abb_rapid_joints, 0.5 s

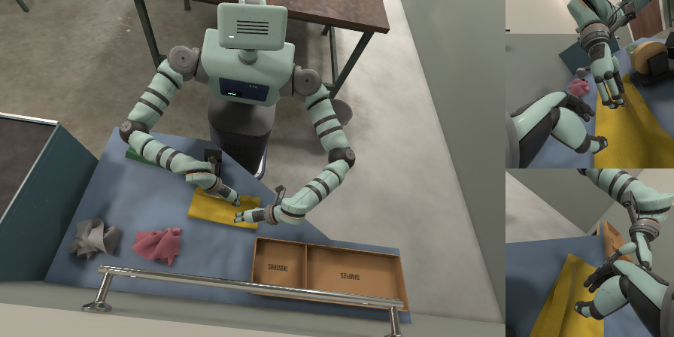R joints 82 42 -55 98 100 -73 18, 546 10 55, -4 3 -100, 33 94 2, 26, tips 12 20 104, 18 59 105, 3 59 105. L joints 80 51 -51 82 127 -71 -6, 602 74 71, -18 -23 -96, -39 91 -15, 39, tips 13 -14 105, 18 -65 106, 4 -65 105. Torso joints 118. Base. Camera 810 32 875, -44 5 -90, -11 99 11
T_ROB_R: MoveAbsJ [82.2,42.3,-54.9,97.6,100.1,-72.9,17.6], vmax, fine, tool0;
T_ROB_R: g_MoveTo 26.3;
T_ROB_R: Set_thumb [12.1,20.0,104.4];
T_ROB_R: Set_index [17.5,59.0,105.3];
T_ROB_R: Set_middle [3.1,58.8,105.2];
T_ROB_L: MoveAbsJ [79.8,50.6,-51.1,81.6,127.3,-71.3,-6.1], vmax, fine, tool0;
T_ROB_L: g_MoveTo 38.5;
T_ROB_L: Set_thumb [12.8,-13.7,104.6];
T_ROB_L: Set_index [17.7,-64.9,105.5];
T_ROB_L: Set_middle [3.5,-64.8,105.5];
Set_torso [118.5];
Set_base [0.0,0.0,0.0];

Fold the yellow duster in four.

T_ROB_R: MoveAbsJ [81.6,42.7,-53.7,97.8,106.8,-76.2,3.7], vmax, fine, tool0;
T_ROB_R: g_MoveTo 34.3;
T_ROB_R: Set_thumb [13.0,16.1,104.4];
T_ROB_R: Set_index [17.6,62.2,105.3];
T_ROB_R: Set_middle [3.1,62.0,105.2];
T_ROB_L: MoveAbsJ [86.8,39.2,-54.0,71.0,126.5,-80.7,-16.0], vmax, fine, tool0;
T_ROB_L: g_MoveTo 36.3;
T_ROB_L: Set_thumb [12.7,-14.2,104.6];
T_ROB_L: Set_index [17.7,-63.9,105.5];
T_ROB_L: Set_middle [3.5,-63.7,105.5];
